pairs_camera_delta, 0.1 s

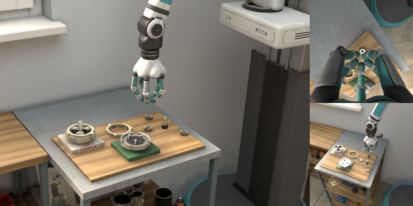R -21 -15 1747, -4 91 42, 43 39 -81, 18, tips 0 -20 144, 14 -5 142, 9 13 142, -9 13 142, -14 -5 142. Camera 812, 4 -91 -42

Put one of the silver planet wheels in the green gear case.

position x=+1 y=+19 z=+5 rotation rx=+0.0 ry=+0.2 rz=+0.1 grip=+17 thumb thumb_x=+0 thumb_y=-6 thumb_z=+3 index index_x=+10 index_y=-3 index_z=+4 middle middle_x=+6 middle_y=+8 middle_z=+4 ring ring_x=-6 ring_y=+8 ring_z=+4 little little_x=-10 little_y=-3 little_z=+4
